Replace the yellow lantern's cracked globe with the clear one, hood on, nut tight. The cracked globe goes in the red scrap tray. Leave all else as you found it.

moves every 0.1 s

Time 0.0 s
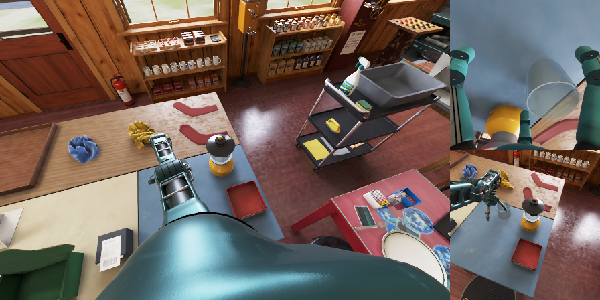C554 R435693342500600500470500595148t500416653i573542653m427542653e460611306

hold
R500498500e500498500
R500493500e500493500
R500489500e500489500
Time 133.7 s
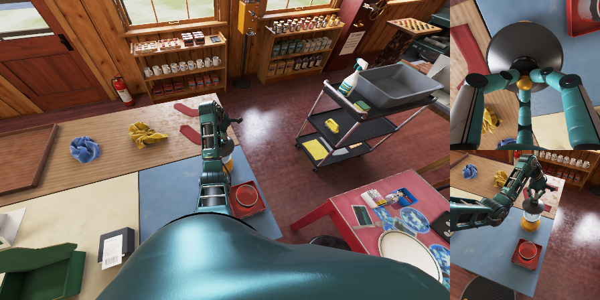C554 R493657381500600500445500417018t500482651i515508651m484509651e490623304

R499499500500555500500t500517491i478487485m524486484
R499499500500556500500t500519490i476486484m526485482
R499499501500555499500
R499499501499554499500
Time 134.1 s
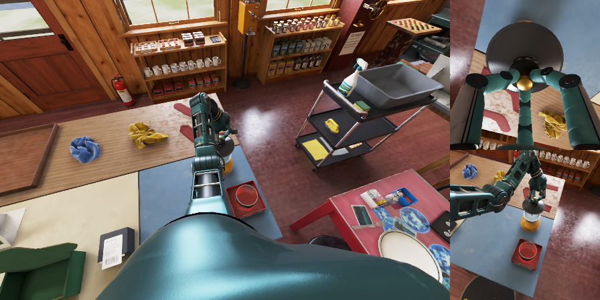C554 R493657381500600500401500484018t500482651i515509651m485509651e485613312

R500499501499549500500m525485483
R500499501500544500500
R500499501500536500500
R500499500500520500500
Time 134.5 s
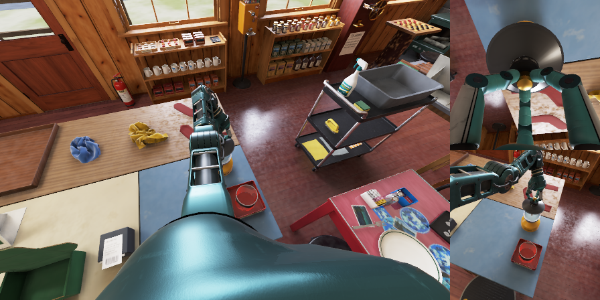C554 R493657381501600500409500542018t500482651i515509651m485509651e485596323

Rt500518491i477487485
hold
hold
R500498501t500512494i484491491m517490490
R500498501500498501500t500503499i496498498m504498498
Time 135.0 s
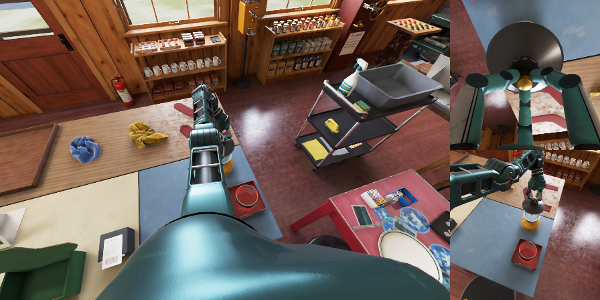C554 R493657381500600500410500543019t500482651i515509651m485509651e485594323

R500498501500489500500t500499500i501500500m499500500
R500497500500477500500t500499500m499501500
R500498500500463500500t500499500i501500500m499501500
R500500500500451500500t500499499i501501499m498501499
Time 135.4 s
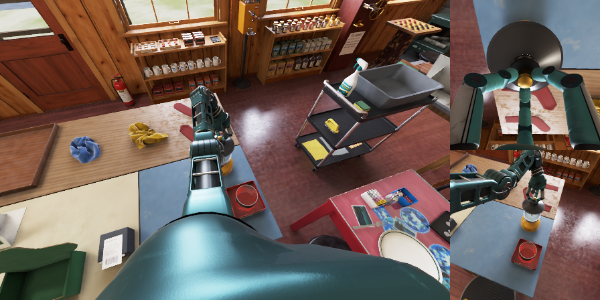C554 R493656381500600500402500520024t500480652i517510652m483510652e485604318

R500501499500445500500t500498499m498501500
R500500499500444500500i501500499
R501500499500445500500
R501501499500445500500
